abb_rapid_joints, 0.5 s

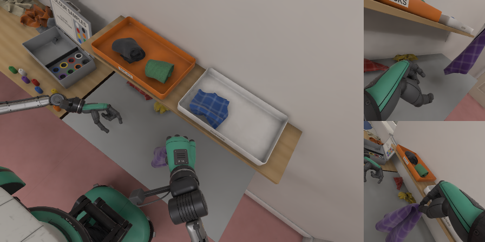R joints 131 67 -90 122 98 -55 22, 468 -114 410, 24 20 -95, 73 61 32, 0, tips 15 39 125, 17 53 126, 7 45 63, -10 43 56, -22 41 51. L joints 40 82 -45 116 136 -31 -4, 455 167 186, -18 -80 -57, -96 27 -8, 32, tips 15 -15 124, 15 -79 125, 7 -44 75, -10 -40 66, -22 -39 59. Torso joints 220. Base. Camera 322 -179 978, 38 15 -91, 58 -81 11
T_ROB_R: MoveAbsJ [130.8,67.4,-90.2,122.1,97.7,-55.2,22.3], vmax, fine, tool0;
T_ROB_R: g_MoveTo 0.0;
T_ROB_R: Set_thumb [14.7,39.0,125.0];
T_ROB_R: Set_index [16.7,52.9,126.1];
T_ROB_R: Set_middle [6.5,44.8,62.6];
T_ROB_R: Set_ring [-10.2,43.1,56.1];
T_ROB_R: Set_little [-21.8,41.4,50.7];
T_ROB_L: MoveAbsJ [40.3,82.0,-45.4,116.3,136.4,-31.5,-3.7], vmax, fine, tool0;
T_ROB_L: g_MoveTo 31.7;
T_ROB_L: Set_thumb [15.2,-14.6,124.2];
T_ROB_L: Set_index [15.2,-78.9,124.9];
T_ROB_L: Set_middle [6.6,-43.8,74.6];
T_ROB_L: Set_ring [-9.5,-39.8,65.8];
T_ROB_L: Set_little [-21.6,-39.4,59.5];
Set_torso [219.8];
Set_base [0.0,0.0,0.0];

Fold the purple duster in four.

T_ROB_R: MoveAbsJ [127.3,67.8,-87.7,118.7,108.3,-54.6,6.4], vmax, fine, tool0;
T_ROB_R: g_MoveTo 0.3;
T_ROB_R: Set_thumb [18.7,70.1,110.2];
T_ROB_R: Set_index [22.4,22.0,109.3];
T_ROB_R: Set_middle [6.6,44.8,62.5];
T_ROB_R: Set_ring [-10.4,43.0,55.9];
T_ROB_R: Set_little [-21.3,41.2,51.0];
T_ROB_L: g_MoveTo 32.0;
T_ROB_L: Set_thumb [15.3,-14.4,124.2];
T_ROB_L: Set_index [15.2,-79.1,124.9];
T_ROB_L: Set_middle [6.6,-43.8,74.7];
T_ROB_L: Set_little [-21.5,-39.4,59.6];
Set_base [0.0,-0.1,0.0];
